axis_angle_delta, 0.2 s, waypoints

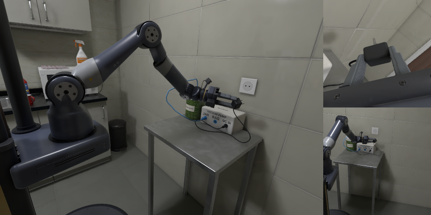R 643 -386 205, 34 -93 -12, -55 -31 78, 45. Base. Camera -113 -610 402, 71 63 -31, 67 -74 3

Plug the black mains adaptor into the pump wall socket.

position: 2.4 0.3 1.8; rotation: -0.48 0.62 0.61 14.6; gripper: 3.5
base: 0.0 0.0 0.0
